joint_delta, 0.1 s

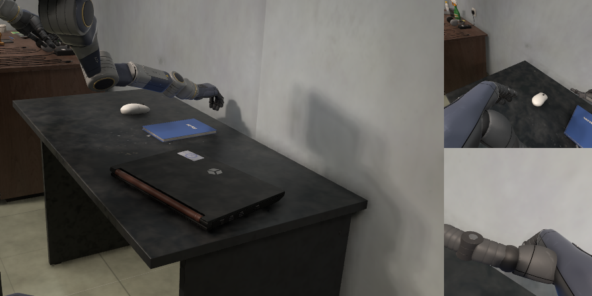R joints -4 53 60 31 -99 -7 62, 759 -398 50, 49 -18 -85, 68 -54 50, 37, tips 120 5 50, 21 57 125, 4 57 125, -13 57 121, -27 70 109. L joints 7 28 -18 123 20 -96 60, 478 51 286, 16 -69 -71, -95 -29 6, 96, tips 15 12 123, 21 -106 124, 4 -106 125, -13 -107 122, -28 -104 102. Torso joints 567. Camera -1059 -835 582, 92 19 -34, 23 -97 5

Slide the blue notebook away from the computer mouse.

R453493573578761477203501i500501501m500500500r500501501l502500500 L500502500500500499501500
